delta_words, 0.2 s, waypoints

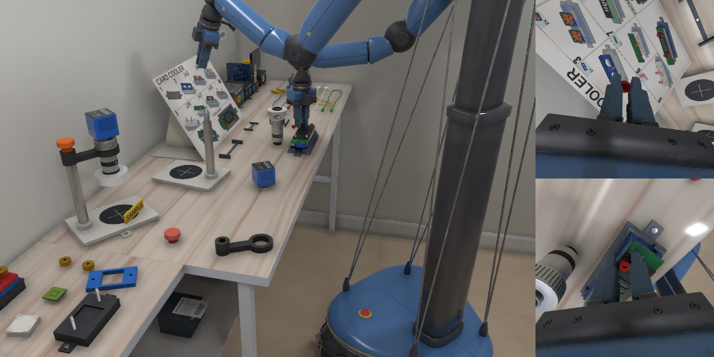R 107 585 1580, 0 100 0, 87 0 50, 19. L -224 360 1555, -29 94 17, 39 28 -88, 13. Base. Camera 646, -1 45 89, 100 2 0

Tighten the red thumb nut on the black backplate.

R right 0 ccw 28 L close 13 B500500500
